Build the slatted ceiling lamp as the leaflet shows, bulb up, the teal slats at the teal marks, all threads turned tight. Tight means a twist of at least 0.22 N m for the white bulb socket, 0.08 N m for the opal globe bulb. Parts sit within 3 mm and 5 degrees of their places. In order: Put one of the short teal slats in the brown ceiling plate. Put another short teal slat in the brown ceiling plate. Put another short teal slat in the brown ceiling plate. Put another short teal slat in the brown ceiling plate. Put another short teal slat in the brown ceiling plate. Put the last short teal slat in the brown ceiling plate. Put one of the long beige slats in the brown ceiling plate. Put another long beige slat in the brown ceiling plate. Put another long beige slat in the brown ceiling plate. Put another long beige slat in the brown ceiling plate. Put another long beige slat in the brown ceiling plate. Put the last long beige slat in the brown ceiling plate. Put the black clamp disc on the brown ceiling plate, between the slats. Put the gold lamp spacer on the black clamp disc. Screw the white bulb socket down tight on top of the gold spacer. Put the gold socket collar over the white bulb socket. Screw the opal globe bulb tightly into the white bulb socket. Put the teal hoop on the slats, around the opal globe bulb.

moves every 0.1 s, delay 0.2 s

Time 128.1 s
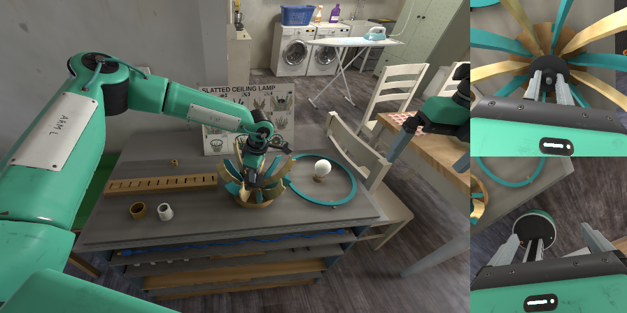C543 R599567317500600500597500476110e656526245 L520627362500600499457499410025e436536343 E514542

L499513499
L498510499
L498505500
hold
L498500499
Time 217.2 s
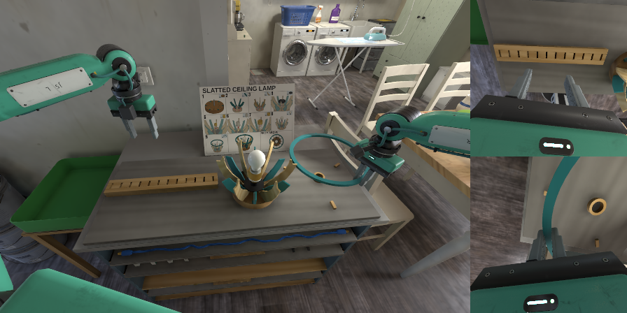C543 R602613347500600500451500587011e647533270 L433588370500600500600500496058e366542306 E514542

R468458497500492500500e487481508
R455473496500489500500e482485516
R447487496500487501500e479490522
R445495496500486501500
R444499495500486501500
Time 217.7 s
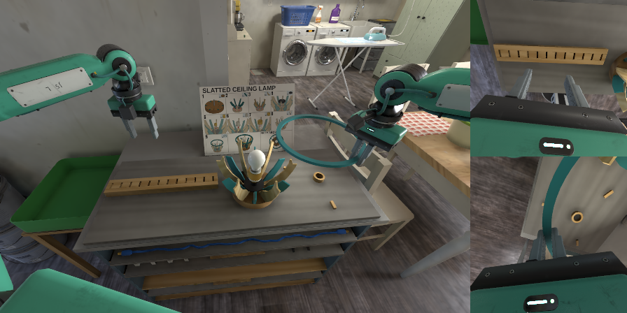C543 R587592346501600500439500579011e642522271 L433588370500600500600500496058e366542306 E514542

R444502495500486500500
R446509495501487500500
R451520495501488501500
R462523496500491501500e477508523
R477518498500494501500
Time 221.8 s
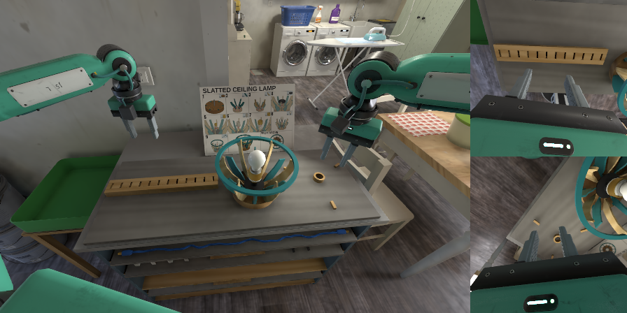C543 R571585338500600500417500555036e638518274 L433588370500600500600500496058e366542306 E514542

hold
R501499499
hold
hold
hold
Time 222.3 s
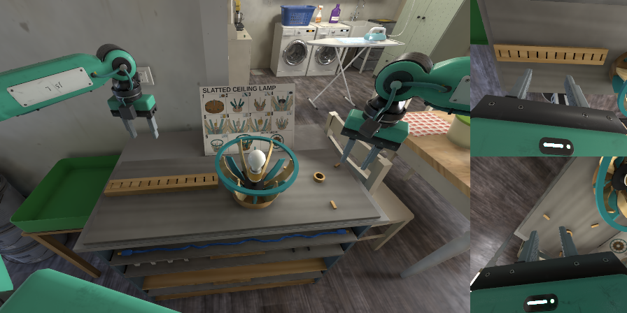C543 R580584335500600500417500555036e643519268 L433588370500600500600500496058e367542306 E514542

hold
hold
hold
hold
hold
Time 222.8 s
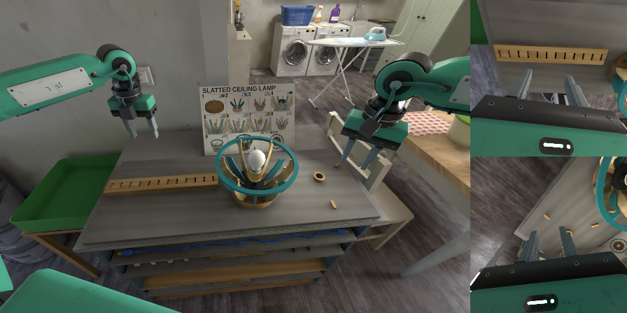C543 R580584335500600500417500555036e643519268 L433588370500600500600500496058e366542306 E514542

hold
hold
hold
hold
hold
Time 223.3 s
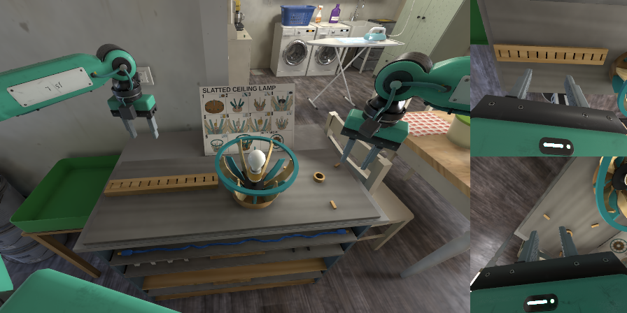C543 R580584335500600500417500555036e643519268 L433588370500600500600500496058e366542306 E514542

done
